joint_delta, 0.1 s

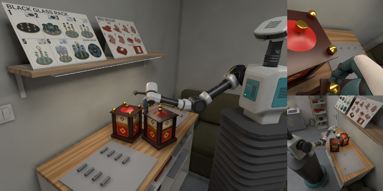R joints 51 -3 57 -40 -106 82, 590 -313 237, 1 0 -100, -3 -100 0, 17, tips 16 30 124, 23 62 125, 7 63 126, -10 42 56, -22 42 51. Torso joints 443. Base. Camera 775 730 724, -15 -93 -33, -99 15 0

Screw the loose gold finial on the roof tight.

R575502352518445686486t500503499i500498499m500498499r500500500l501500500 B500500500
